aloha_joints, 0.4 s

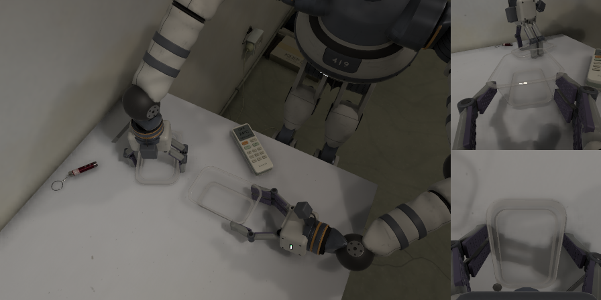R joints 146 2 -10 78 9 -47 -42, 508 -289 10, 0 -1 -100, 47 -88 1, 106. L joints 94 24 86 59 -12 -51 69, 523 -45 36, -1 -97 -24, -99 5 -15, 87. Torso joints 384. Camera 805 33 743, -47 -23 -85, -47 88 2
[1.640, 0.413, 1.499, 1.030, -0.211, -0.895, 1.206, 0.73, 2.543, 0.042, -0.182, 1.354, 0.164, -0.825, -0.737, 0.88, 0.384]

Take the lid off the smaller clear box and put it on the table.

[1.637, 0.409, 1.498, 1.023, -0.211, -0.898, 1.203, 0.99, 2.534, 0.044, -0.179, 1.350, 0.164, -0.821, -0.738, 1.00, 0.384]
